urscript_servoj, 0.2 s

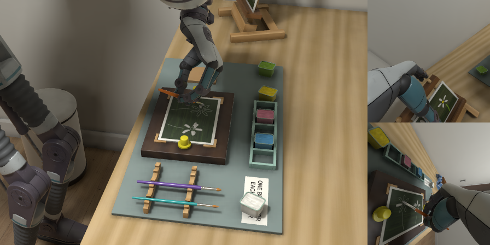R joints 119 10 -126 107 -101 107 -63, 553 -73 104, -36 -54 -76, 83 -56 0, 4, tips 22 44 153, 34 68 155, 9 68 154. L joints 35 44 11 116 45 -93 11, 636 472 223, 0 0 -100, -100 0 0, 119, tips 21 13 152, 30 -130 154, 6 -130 154. Torso joints 492. Camera 833 -976 781, -23 74 -63, 96 29 -1
servoj([2.0776, 0.1725, -2.1923, 1.8718, -1.7575, 1.8718, -1.1000]) # right
rq_move(247) # right
set_thumb([0.022, 0.044, 0.153]) # right
set_index([0.034, 0.068, 0.155]) # right
set_middle([0.009, 0.068, 0.154]) # right
servoj([0.6151, 0.7723, 0.1975, 2.0317, 0.7862, -1.6310, 0.1859]) # left
rq_move(0) # left
set_thumb([0.021, 0.013, 0.152]) # left
set_index([0.030, -0.130, 0.154]) # left
set_middle([0.006, -0.130, 0.154]) # left
set_torso([0.492])

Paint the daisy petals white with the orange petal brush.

servoj([2.0754, 0.1620, -2.1883, 1.8492, -1.7566, 1.8715, -1.1139]) # right
rq_move(255) # right
set_thumb([0.024, 0.060, 0.148]) # right
set_index([0.032, 0.059, 0.151]) # right
set_middle([0.008, 0.061, 0.150]) # right
servoj([0.6154, 0.7725, 0.1972, 2.0340, 0.7857, -1.6322, 0.1874]) # left
